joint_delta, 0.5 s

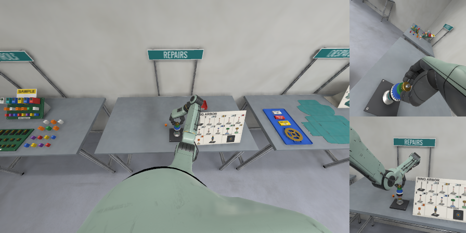R joints 33 35 69 38 -106 -89, 616 -212 194, 0 0 -100, 40 92 0, 27, tips 19 31 148, 31 76 150, 8 77 150, -13 48 79. Torso joints 839. Base. Head -18 51. Camera 103 -24 954, 60 -20 -78, -31 -95 0

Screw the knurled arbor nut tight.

R506449589494557638479t501513498i499491497m500493497r500500496 B500500500
